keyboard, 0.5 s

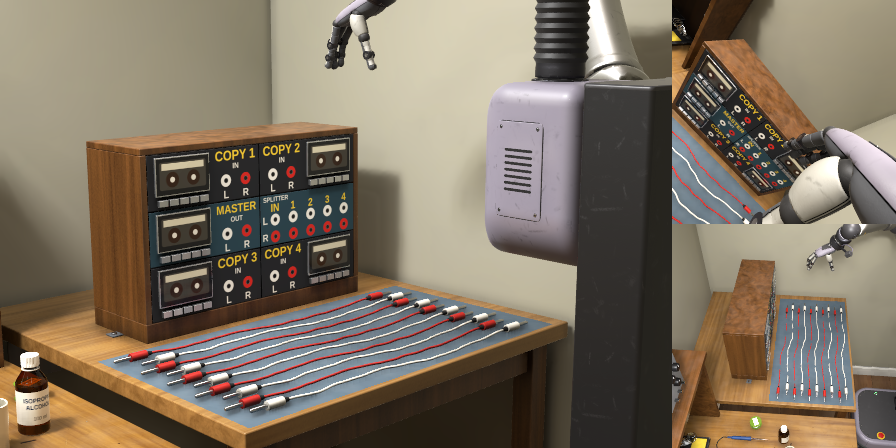R 24 64 1712, 0 100 0, -67 0 74, 81, tips 13 -10 103, 18 89 104, 3 90 105, -11 90 102. Base. Camera 1334, 0 19 98, 100 0 0

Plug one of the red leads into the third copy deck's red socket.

> a2 f1 w1 B 100 52 1.5
